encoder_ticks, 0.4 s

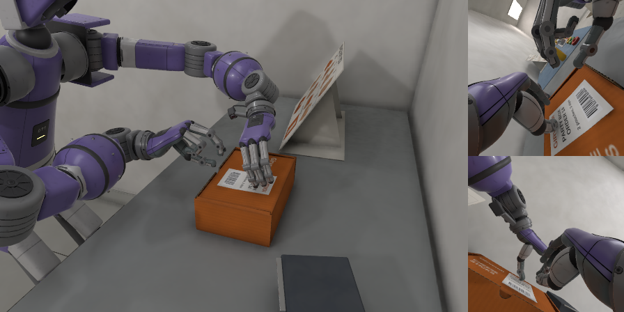R joints 98 31 -99 126 144 94 -86, 539 -13 988, 88 6 -47, 47 4 88, 21, tips 15 29 124, 23 65 126, 7 66 125, -10 41 66. L joints 114 30 -88 72 130 -39 -77, 643 -15 954, 36 -34 -87, 3 94 -35, 31, tips 19 -24 124, 21 -71 125, 4 -71 125, -12 -71 122. Torso joints 375. Base. Camera 795 -612 1336, -29 83 -47, 94 34 0
3161,2404,922,3485,3686,3120,1069,21,15,29,124,23,65,126,7,66,125,-10,41,66,3348,2387,1044,2867,3525,1609,1177,31,19,-24,124,21,-71,125,4,-71,125,-12,-71,122,375,0,0,2048

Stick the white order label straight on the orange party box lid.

3219,2558,956,3538,3751,3011,1094,22,15,28,125,23,65,126,7,65,126,-10,41,66,3362,2442,1010,2986,3497,1664,1239,53,18,-3,125,21,-70,125,4,-71,125,-12,-71,122,376,0,0,2048
